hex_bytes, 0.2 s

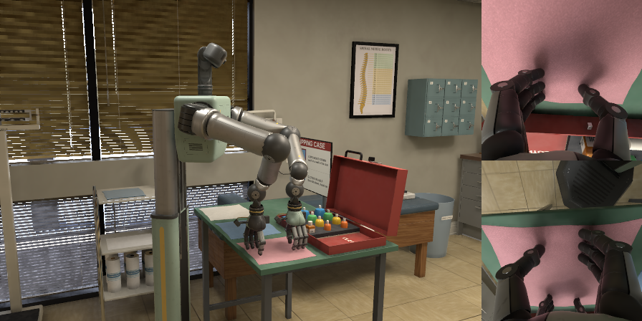R 63 611 1572, 0 100 0, -39 0 92, 54, tips 0 -37 145, 23 35 146, 0 35 146, -23 35 146. L 228 612 1633, 1 100 0, -38 0 93, 53, tips 0 36 145, 23 -35 146, 0 -35 146, -23 -35 146. Base. Camera 631, 0 15 99, 100 0 0

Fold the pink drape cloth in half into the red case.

7FD8048178008008009358008008008008008008008008008008008007FF804818800800800922800800800800800800800800800800800800800800800
